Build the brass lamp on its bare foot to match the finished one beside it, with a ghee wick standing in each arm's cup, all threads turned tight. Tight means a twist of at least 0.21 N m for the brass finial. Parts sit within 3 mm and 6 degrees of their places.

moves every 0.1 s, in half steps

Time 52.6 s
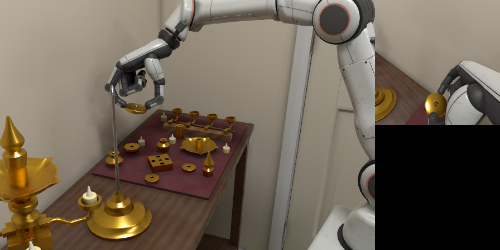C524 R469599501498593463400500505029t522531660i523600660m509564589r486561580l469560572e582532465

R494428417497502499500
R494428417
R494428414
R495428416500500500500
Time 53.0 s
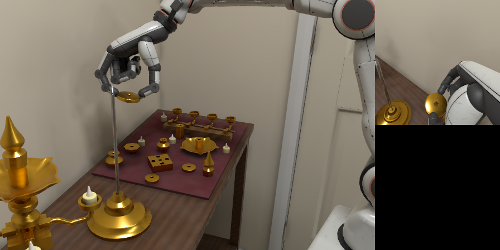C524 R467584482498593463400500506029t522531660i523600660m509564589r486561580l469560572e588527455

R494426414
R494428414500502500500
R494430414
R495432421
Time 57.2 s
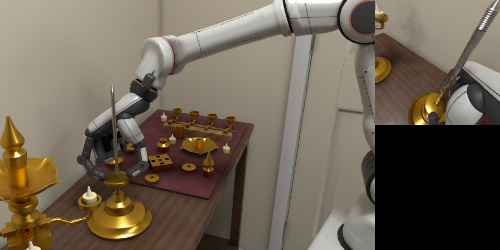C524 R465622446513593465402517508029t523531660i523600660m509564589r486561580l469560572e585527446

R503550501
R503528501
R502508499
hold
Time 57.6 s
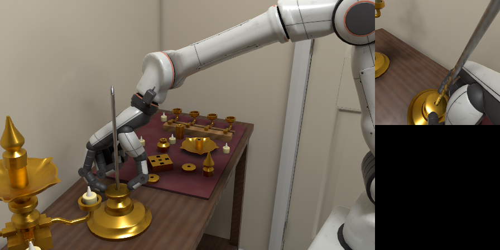C524 R465628446513593465402516508029t523531660i523600660m509564589r486561580l469560572e583528446

hold
Rt500511497i501492498
R503496501t500499500i500499500
Rt499499502i500501502
R503494501t498498504i499502504
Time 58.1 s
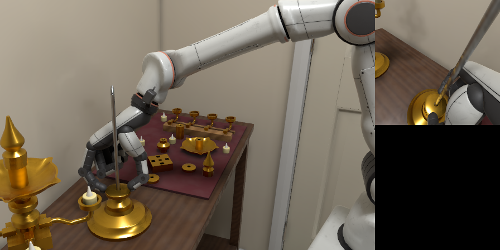C524 R465628446513593465402516508031t523530660i523601661m509564589r486561580l469560572e583528446

R503492501t499499504i499502505
R504488503t498498505i499502505
R503478519500502500500i500501503
R503470539501506502500
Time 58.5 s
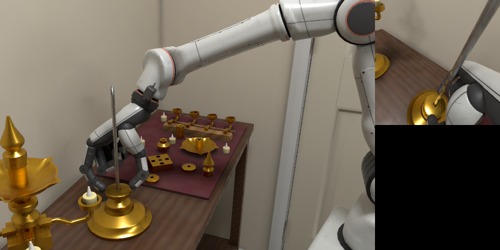C524 R465625448512593465402516509034t521528666i522604667m509564589r486561580l469560572e584528446

R499474557502516504500t501499501i500501500m500499505r500498503l501498503
R494484569502526504500t501498500i500502500m500498510r500496505l500498505
R492494573500532504500t501498499i500503500m500498511r500497510l501497508
R489498576501536506500t500499499m500500509l501498507
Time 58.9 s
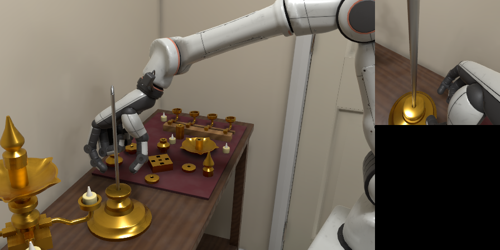C524 R463622462504593464404514526036t522526667i522605667m509561598r486558585l469557577e586527448

R490500574504538507500m500500506r500500506l500500504
R491502571506538506500r500500503l500500502
R489502572506538506500m500500502r500500503l500500503
R489502572504538507500m500500501r500500503l501500502
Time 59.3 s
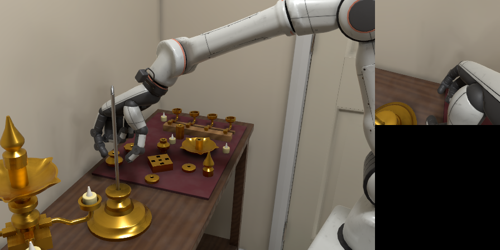C524 R459622478490594467415509552037t522526666i522606667m509562604r486558592l469556582e586527449

R491502571504536507500l501500502
R491502571505536504500m500500501l501499501
R488504570505538504500
R489506568506538506500
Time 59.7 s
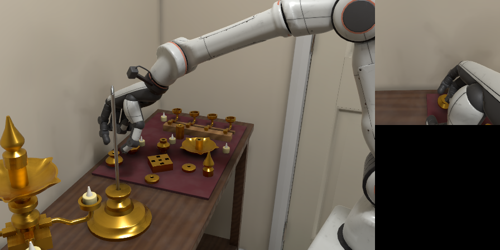C524 R456623494478594473432505573037t522526666i522607667m509562605r486557594l470555584e585528451

R493518554506538506500
R495528537505536504500
R497532520503528505500
R500528509505520504500
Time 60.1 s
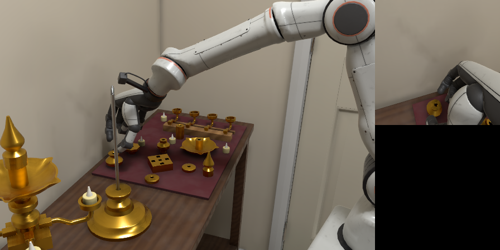C524 R454628503468593481452502588037t522526666i522607667m509562606r486557594l470555585e581529452

R501520502504512503500
hold
hold
hold
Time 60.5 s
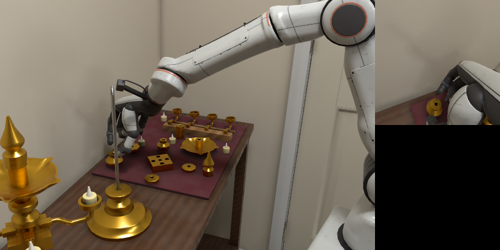C524 R453631503466593484457500590037t522526666i522607667m509562606r486557594l470555585e580530452

R498518508t501504491i501496491
R492538518t501505491
R492546515t501504491i501496491
R498536505t501504496i501496497
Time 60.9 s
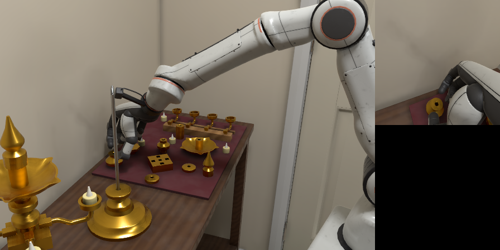C524 R452638506466593483457500590029t523531657i523602658m509562606r486557594l470555585e576532454

R500520500
Rt500503502i501496499m500500499r500500499l500500499
R503498501t500499499i500500499m500501500r500499500l501500500
Rt500500501i500498499m500500499l501500500
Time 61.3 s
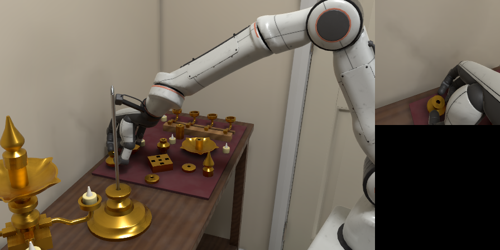C524 R452640506466593484457500590025t523534656i524598656m509562605r486557593l470555584e575533454

Rt500499498i500498500m500500501l500500501
R502498499t500503499i500496501
Rt501507499i500496501
Ri500495500
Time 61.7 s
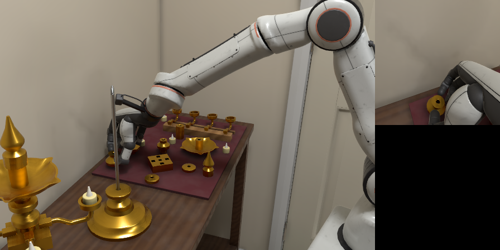C524 R452640506466593484457500590021t523536655i524595657m509562606r486557594l470555585e575533454

Ri501495500
Ri501495500
Rt500497500i501495500
Ri500495500
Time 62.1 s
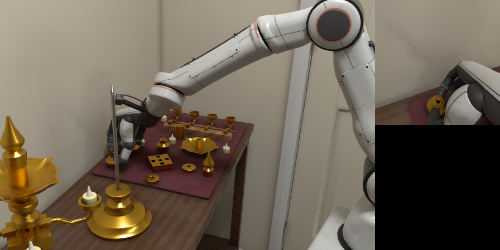C524 R452640506466593484457500590016t524538655i525589657m509562606r486557594l470555585e575533454

Rt500503498i500497498m500500499r500501499l501500499
Rt501509497i501494496m500499495r500500496l501501496
Rt501512496i502491495
Rm500500495r500500496l501501496
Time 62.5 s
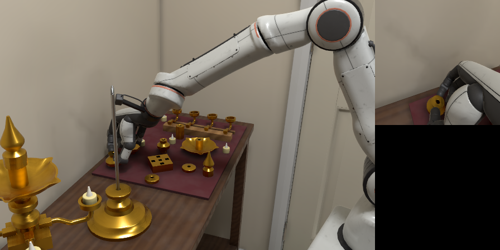C524 R452640506466593484457500590013t524540654i525588656m509561601r486557590l470556581e575533454

Rt501512497i502489496m500500495r500500496l501501496
Rr500500496
Rm500500496r500501496l500501497
R503496501m500500496r500501496l500501497
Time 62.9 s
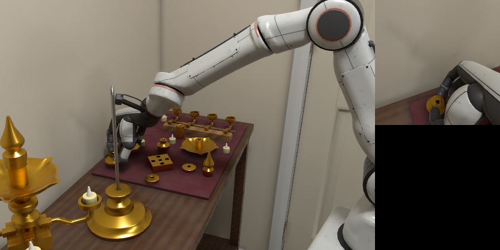C524 R452640506466593484457500590013t524540655i525588656m509561596r486557586l470557577e575533454

R503478496
R504454491500496500500m500500496r499501496l500501497
R507426476500486500500
R513414461500478500500m500501497r499501497l500501497
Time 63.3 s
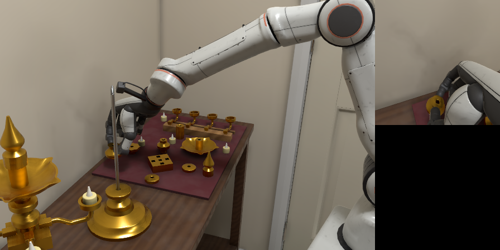C524 R453630502468593482451500587013t524541655i525588657m509561592r486558581l469559574e579530452

R514410451500472500500
R515410448498470501500m500502498r500502499l500501499
R514410447498470501500
R513410445498468501500
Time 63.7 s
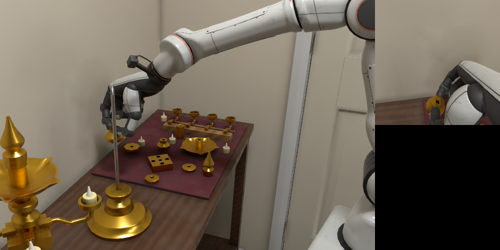C524 R456612491472593476434500575014t524541655i525588657m509563589r486560580l469560572e590526448

R514406442498468501500r499502499
R516408446498468501500
R517406443497468499500
R516408446497468499500
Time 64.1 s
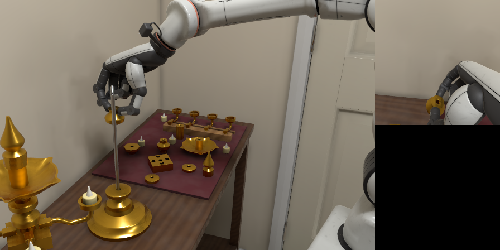C524 R459593478479593470418500558014t524541655i525588657m509563589r485561580l469560572e597524445

R516408446498468501500
R516410446498470501500
R515408444497470499500
R515410444497468499500
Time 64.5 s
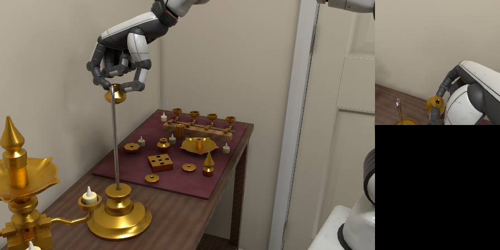C524 R463574466486593466407500538014t524541655i525588657m509563589r485561580l469560572e600523443

R515410444497468499500
R516412446498470501500
R514430458498476501500
R510450472497484499500
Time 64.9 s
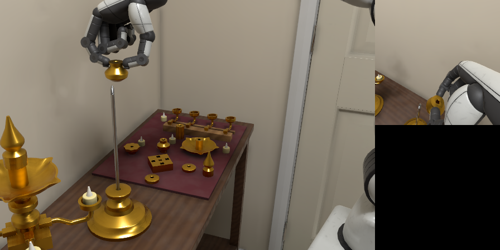C524 R466559455492593464402499519014t524541655i525588657m509563589r485561580l469560572e599523443

R504474486497492499500
hold
R503498501
hold
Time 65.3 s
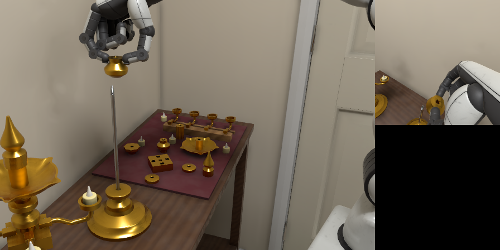C524 R466557454494593464401500517014t524541655i525588657m509563589r485561580l469560572e598523444

hold
R498498476501500506500
R493502454504500511500
R495508457504500511500
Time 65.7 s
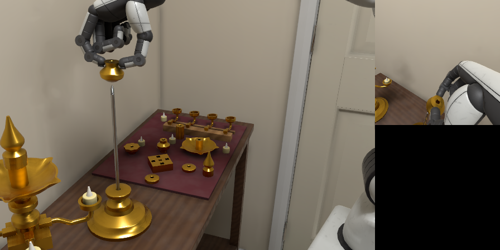C524 R464558448489593465402495517014t524541655i525588657m509563589r485561580l469560572e601523442

R499514478502500508500
R502518495
R502528499
R502560499
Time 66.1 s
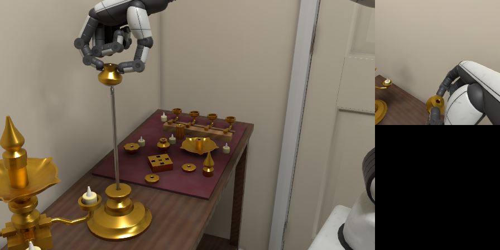C524 R464560447485593466402491517014t525541653i526588655m509563589r485561580l469560572e604522441

R501596497
R497638495t500508500i501490499
R495624496t501509498i501492497m500500501r500500501l501499501
R503608496
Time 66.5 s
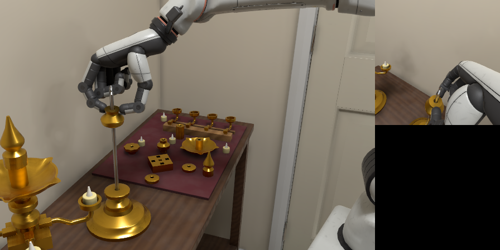C524 R464584447487593465402493516012t523542654i525586657m509563590r485561580l469559573e604523441

R503610496t503510497i501491495
R501616497
R503614496t504511497i502489495r500500499
R503604494m500500499l500500499
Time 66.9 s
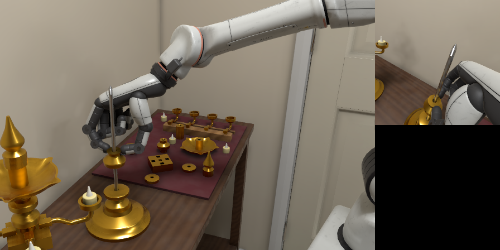C524 R464608447487593465402493516010t522544653i525585656m509563590r486561580l469559573e600523442

R503590494
R503566494r500501499
R503538494
R502516495
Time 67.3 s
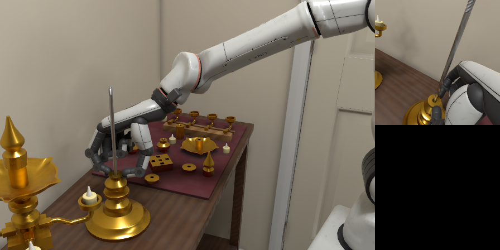C524 R464621447487593465402492517009t523544653i525586656m509563589r486561580l468559572e596524443

hold
hold
Rt502505499i501494498
Rt499500500i500499500
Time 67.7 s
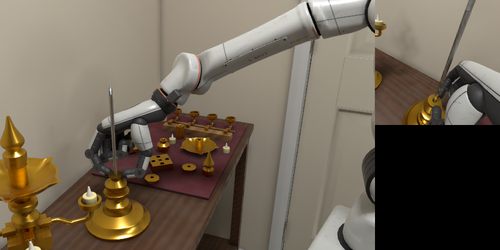C524 R464621447487593465402492517010t523544654i525586656m509563589r486561580l468559572e596524443

R502500492t500499500i500501500
R502498492t500498500i500502500
Rt501498500i500502499
R503494501t501498500i500502499
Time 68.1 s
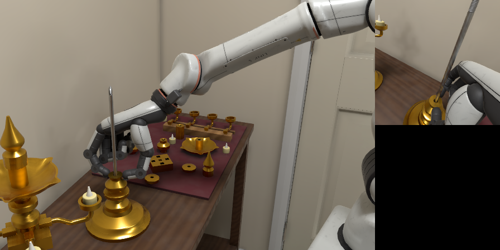C524 R464621446487593465402492517014t522541654i525589656m509563589r486561580l468559572e596524443

R507480517t501492500i499510499m500499506r500497504l501498504
R511466537502498499500t498487505i498515500m500498510r500498504
R523464558502492499500t500490503i498511501m500499512r500497509l501498508
R532468576499486498500t501497501m500500509r500500506l501499506
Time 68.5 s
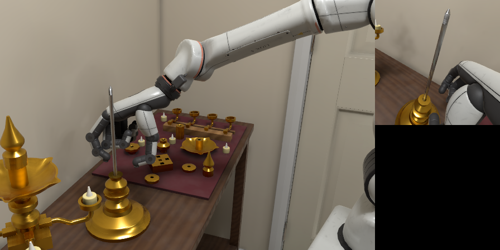C524 R467615455489593466401493513032t522529657i523603656m509562600r486558587l469556579e598523444

R542474589499480498500i500500501m500500506r500499504
R547480595498476496500t501502499r500500503l500500502
R549490599500474496500m500500502r500500503l500500502
R547506595499472494500r500500503l500500503
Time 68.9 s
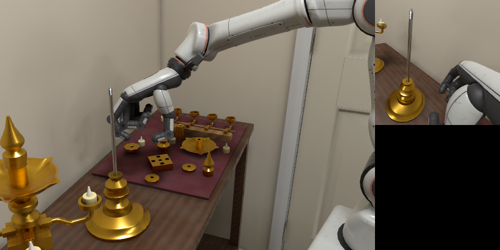C524 R477611475496593464400494495030t523531656i523602657m509562605r486558591l469556582e595525450

R541536584499466494500r500500503l501500502
R533568569499464494500r500499502
R519592540499468494500l501499501
R509602520499472494500r500499501
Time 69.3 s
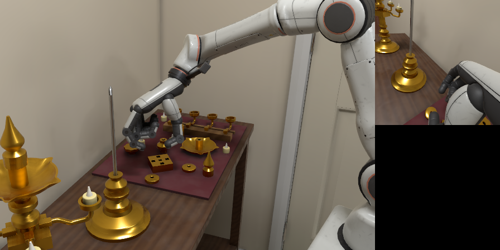C524 R483627488509593464404498471029t523531656i523602657m509562605r486557593l470556584e584531463

R502586504500480496500
R502558499501488497500
R502528499
R502508499500498500500
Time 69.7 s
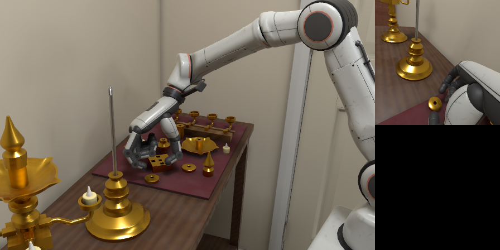C524 R484638488514593465407500463029t523531656i523602657m509562605r486557594l470555585e576536469

hold
hold
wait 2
R500496500
hold
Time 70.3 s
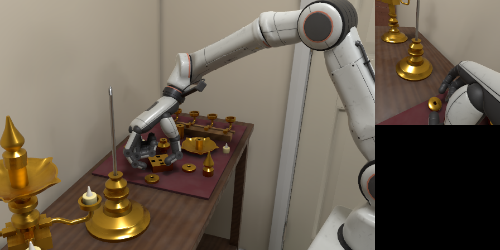C524 R484637488514593465407500463029t523531656i523602657m509562605r486557594l470555585e576537469

hold
hold
R493518490
R483538482
R487546484
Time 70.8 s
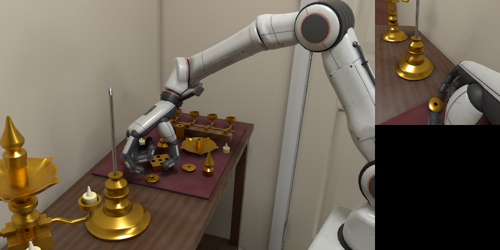C524 R482641486514593465407500463029t523531656i523602657m509562605r486557594l470555585e574538469

R496538493
R502520499
hold
hold
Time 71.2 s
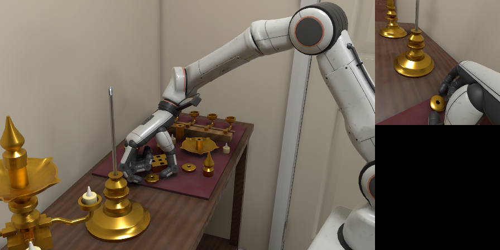C524 R481647485514593465407500463029t524531655i523602657m509562605r486557594l470555585e572539470

R502504499t500503499i500497499
Rt501508499i501491499
R502506499t500512500i501488500
Rt500512500i501488500
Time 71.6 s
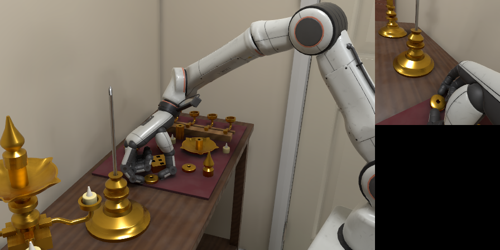C524 R480647485514593465407500463019t525538655i524595657m509562605r486557594l470555585e572539470

Rt499500500i500499500
Rt500503498i501496497m500500497r500501497l500501498
Rt500507496i502492495m500499495r500500496l501500496
Rt500509497i502490496r500500496l501501496
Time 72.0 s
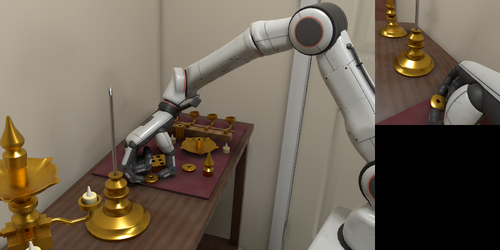C524 R481647485514593465407500463018t525538653i525594655m509561602r486557591l470556582e572539470

Rt500511498i501489497m500500495r500500496l501501496
Rm500500495r500500496l501501496
Rr500500496
Rm500500496r500501496l500501497
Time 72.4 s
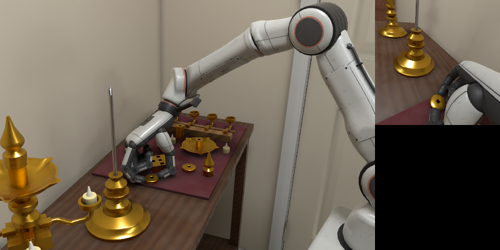C524 R481647485514593465407500463018t525538654i524593656m509561596r486557586l470557578e572539470

Ri502490496m500500496r500501496l500501497
hold
Rm500501496r499501496l500501497
hold
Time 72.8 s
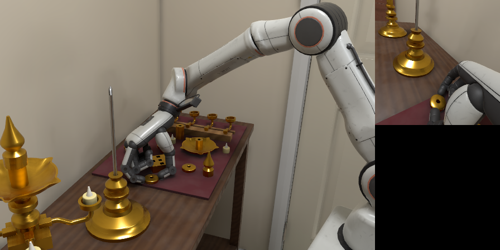C524 R481647485514593465407500463018t525538654i525594656m509562591r486558582l470558574e572539470

R504498498
R504480498500502500500m500502498r500502499l500501499
R502452499
R502420499501506502500t501510497i501491497r500502499
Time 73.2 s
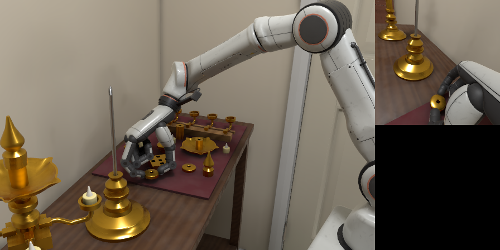C524 R481641485513593465407500464019t524538655i525593656m509564589r486560580l469559573e574538469

R502402499500512500500t502511496i502490496r499502499
R497396490500514500500
R491396480500516500500
R485398465500516500500i501490496
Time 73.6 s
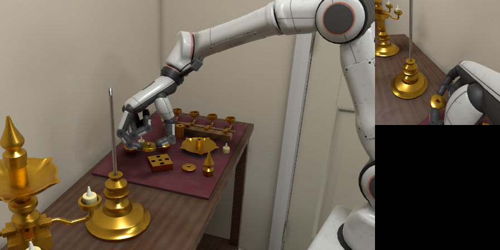C524 R479619482509593464403500476019t524538654i525594656m509564589r485561580l469559572e582531461

R482402458500516500500
R479404452500516500500
R480404451498514501500
R479404452498514501500
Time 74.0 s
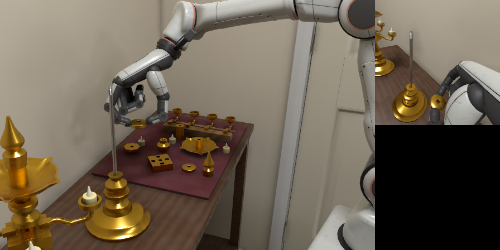C524 R474598472505593463401500487019t524538654i524594656m509564589r485561580l469559572e590527453

R479404452500516500500
R479404452500516500500
R480406451498516501500
R480406451498516501500
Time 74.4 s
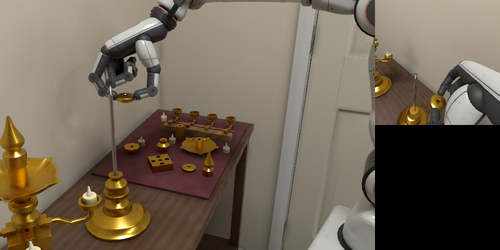C524 R469578461500593462400500500019t524538654i524594656m509564589r485561580l469559572e594525447

R482410455500514500500
R484424463501512502500
R489448476501508502500
R496474489498504501500
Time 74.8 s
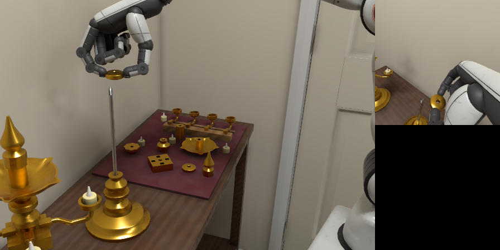C524 R465564454497593463400500508019t524538654i524594656m509564589r485561580l469559572e595524445

hold
hold
R503498501
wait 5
R505498502
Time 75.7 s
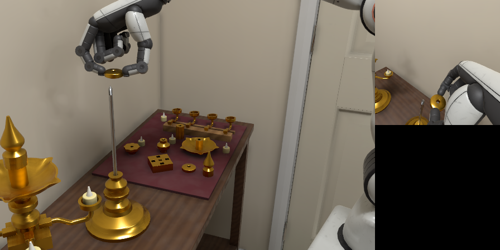C524 R465564454497593462400500508019t524538654i524594656m509564589r485561580l469559572e595524445

hold
hold
hold
R499498478499500498500
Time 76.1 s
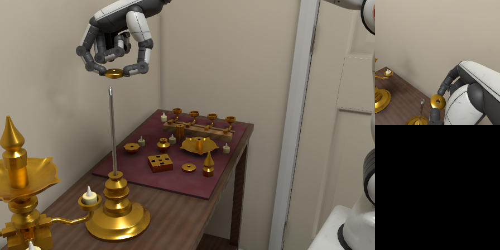C524 R465564454497593462400500508019t524538654i524594656m509564589r485561580l469559572e596524445

R497500456
R497502454
R500506466
R500512484
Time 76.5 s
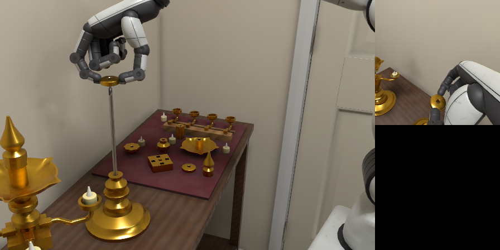C524 R464565445498593462400501508019t524538654i524594656m509564589r485561580l469559572e596524443

R502518495
R503532501
R503548501
R503572501
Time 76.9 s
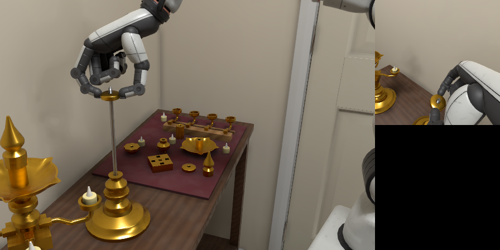C524 R464574445498592462400501508019t524538654i524594656m509564589r485561580l469559572e597523443

R501590502
R501600502
R503602501
R503600501
